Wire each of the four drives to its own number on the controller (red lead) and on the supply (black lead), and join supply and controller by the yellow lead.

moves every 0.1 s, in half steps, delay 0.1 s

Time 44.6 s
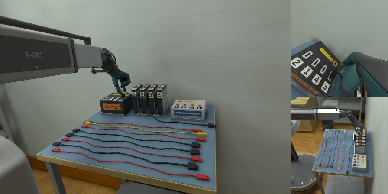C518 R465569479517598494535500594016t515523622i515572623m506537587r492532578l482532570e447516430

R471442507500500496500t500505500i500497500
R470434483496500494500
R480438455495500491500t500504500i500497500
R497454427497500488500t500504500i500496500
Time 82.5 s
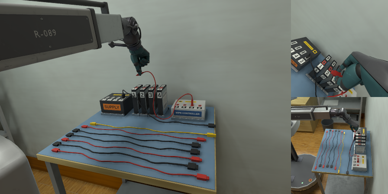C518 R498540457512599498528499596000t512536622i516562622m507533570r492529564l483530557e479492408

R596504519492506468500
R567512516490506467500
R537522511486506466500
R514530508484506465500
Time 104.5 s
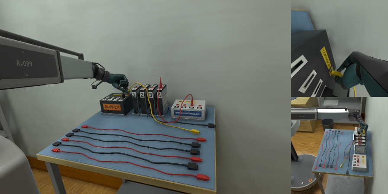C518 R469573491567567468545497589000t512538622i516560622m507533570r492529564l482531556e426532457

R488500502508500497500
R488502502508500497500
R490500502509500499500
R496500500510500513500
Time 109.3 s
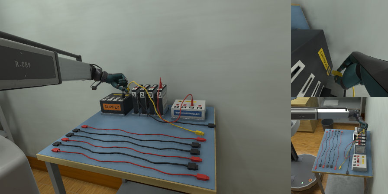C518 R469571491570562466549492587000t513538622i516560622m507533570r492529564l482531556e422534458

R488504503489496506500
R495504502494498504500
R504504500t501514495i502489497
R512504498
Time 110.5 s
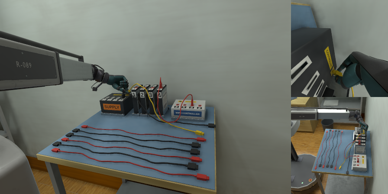C518 R470574491569562463546500589000t512539622i516561622m507533570r492529564l482531556e424535459

hold
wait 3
Rt503512495
R503500499504500500500
R501500498510500498500
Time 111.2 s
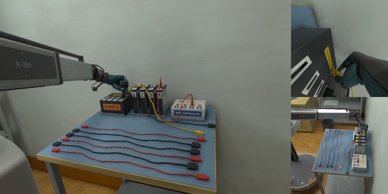C518 R470574491569562464546500589000t512539622i516561622m507533570r492529564l482531556e424535459

R496498500511500496500
R490498502508500497500
R490500502508498497500
R490500502508498497500
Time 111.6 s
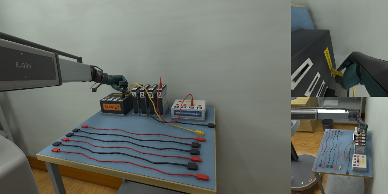C518 R468574492571563468546493588000t513539622i516561622m507533570r492529564l482531556e422536457

R493498501508500497500
R493500501506500501500
R497500501508500512500
R503498499511498526500t505512496
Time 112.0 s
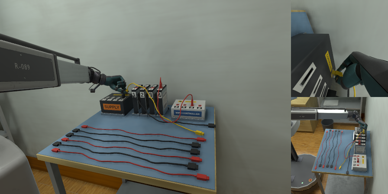C518 R466574492572563472546488588000t512539622i516562622m507533570r492529564l482531556e421537456

R505498498510498533500
R505498498510498533500
R504500500512496533500
R507498499512496533500
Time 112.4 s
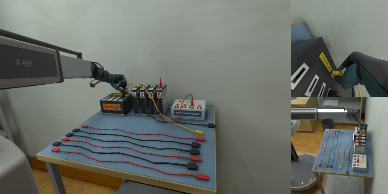C518 R466573492557579478547491588000t512539622i516562622m507533570r492529564l482531556e427530452

R507498499510498533500
R508498497510498533500
R508498497512498533500
R508498497512498533500
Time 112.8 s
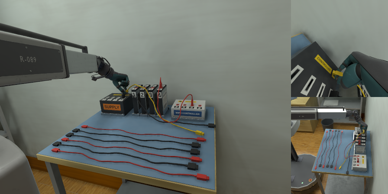C518 R466574492537592486547495588000t513539622i516562622m507533570r492529564l482531556e437524448

R507498499510498533500
R509498499509498530500
R504498500503498512500
R503500499496500494500
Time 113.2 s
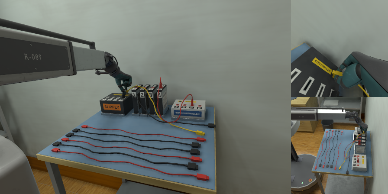C518 R467573492512599494546499589000t514539622i516562622m507533570r492529564l482531556e448520444

hold
hold
hold
hold
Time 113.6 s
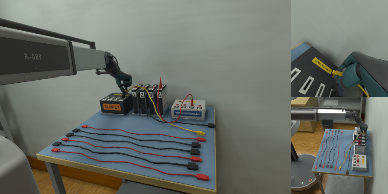C518 R467574492516598492546500589000t514539622i516562622m507533570r492529564l482531556e446520445

hold
R502496501498500495500t501512496
R502492501495500487500
R502492501491498481500
R500496500487498475500
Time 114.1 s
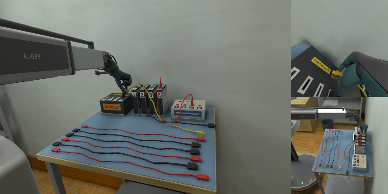C518 R467572492522597490546499589000t513539622i516562622m507533570r492529564l482531556e444520445

R499498502487498470500
R499498502487498470500t502508497i501491498r500500499
R499500502487498470500t502505498i500495499m500500501l501500502
R502500501485498470500m500500503r500501501l501500503
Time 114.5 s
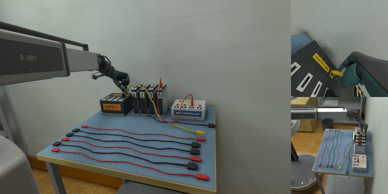C518 R467572492543588481544498590000t513538622i516562622m507533570r492529564l482531557e436522450

R502498501485498470500t501506498m500500504r500501502l501500504
R501498503486498472500m500500504r500500502
R500500500488498473500
R500502500487498475500
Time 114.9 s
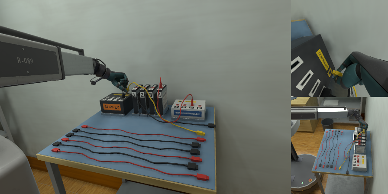C518 R468571492562574473542498591000t514538623i516562622m507533574r492529567l483531560e429527454

R502502501489498480500
R504500502493498486500
R503500499497500492500
hold
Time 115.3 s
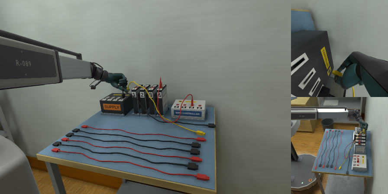C518 R468571492572562469541499591000t514537623i516562622m507533574r492529567l483531560e424532456

hold
hold
hold
R495502502493500495500
R488506503489498491500
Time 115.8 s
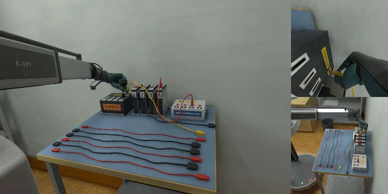C518 R468571492572562468541499591000t514537623i516562622m507533574r492529567l483531560e424532456

R483508504488498488500
R488506503488500488500
R496504500492500492500
R504504500t500507497m500501502r499500500l501500502
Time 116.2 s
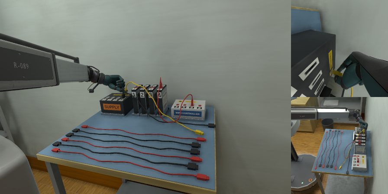C518 R465572492577552464540504591000t514537623i516562622m507533574r492529567l483531560e418537460

R509504499
R513504499
R514506497
R512506497
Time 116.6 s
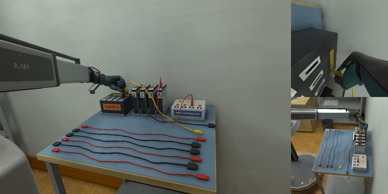C518 R467573492578552464540504591000t513538622i516562622m507534576r492529568l483531561e419537460

R508504497
hold
hold
hold
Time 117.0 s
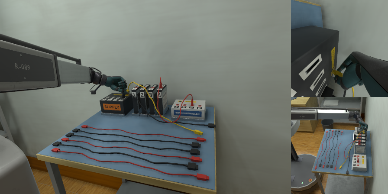C518 R468574492578552464540504591000t513538622i516562622m507534576r492529568l483531561e421538459

R502500501499500497500
R500498500499500491500
R500500500498500484500
R500502500496500479500
R500504500498500484500
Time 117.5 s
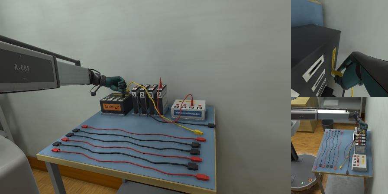C518 R468574492581546463540502591000t513538622i516562622m507534576r492529568l483531561e419541459

R502504501
hold
R502504501
hold
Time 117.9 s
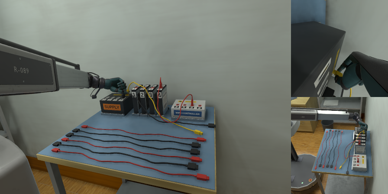C518 R468574492584540463541499591000t513538622i516562622m507534576r492529568l483531561e417544460

hold
Rt501508498i501494499m500499499
Rt501509497i501492498m500499498r500500497l501500500
Rt502510497i502491498m500499497r500500496l501500498
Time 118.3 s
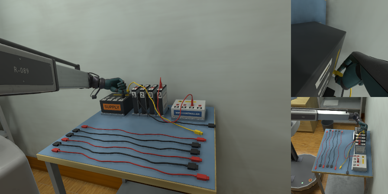C518 R468574492584540463541499591000t512538622i516562622m507533576r492529568l483531561e417545460

Rt502511496i502489497m500500496
Rt503512496i502488497r500500496l501500498
Ri502487497m500500497
R500500500l501500499
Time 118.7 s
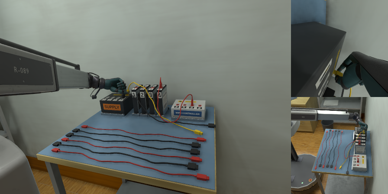C518 R468574492584540463541499591000t512539622i516562622m507533572r492529565l483531558e417545460

R497502501503500499500
R495502502
R495502502503500499500
R496500500507500509500
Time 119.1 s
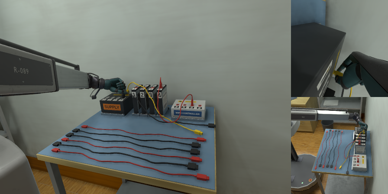C518 R467574492584540463541498591000t512539622i517561622m507533571r492529564l483531557e417545460

R498498499512500523500
R503496499513500530500t504513495i501488497
R503494499512498533500
R503496497511498535500
